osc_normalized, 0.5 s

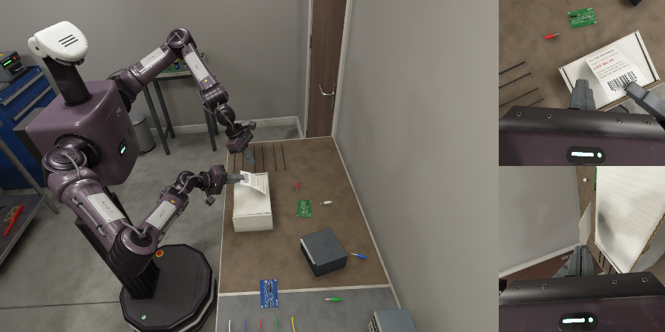R 510 -14 175, 86 38 -35, -38 0 -93, 0. L 554 65 190, 37 -21 -91, -50 -87 0, 0. Base. Camera 605 -809 929, -5 75 -66, 100 -1 -9

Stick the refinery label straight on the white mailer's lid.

[-0.010, 0.007, -0.002, 0.000, 0.007, -0.011, 0.93, 0.000, 0.000, 0.000, 0.000, 0.000, 0.000, 0.93, 0.000, 0.000, 0.000]
